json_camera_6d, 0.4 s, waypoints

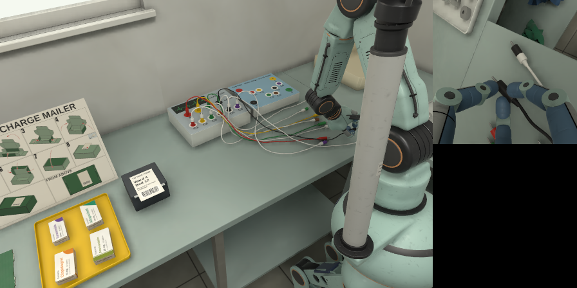R 505 -57 1140, 68 33 65, -61 75 26, 11, tips 0 -18 146, 11 5 145, -10 3 144. Base. Camera 785, -6 -75 -65
{"arm": {"position": [0.505, -0.057, 1.140], "rotation": [0.401, 0.573, -0.715, -0.612, 0.748, 0.256], "gripper": 0.011, "thumb": [0.000, -0.018, 0.146], "index": [0.011, 0.005, 0.145], "middle": [-0.010, 0.003, 0.144]}, "base": [0.000, 0.000, 0.000]}

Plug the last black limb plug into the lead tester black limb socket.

{"arm": {"position": [0.510, -0.034, 1.158], "rotation": [0.402, 0.575, -0.713, -0.600, 0.753, 0.269], "gripper": 0.000, "thumb": [0.000, -0.017, 0.146], "index": [-0.001, 0.002, 0.139], "middle": [0.003, 0.001, 0.138]}, "base": [0.000, 0.000, 0.000]}
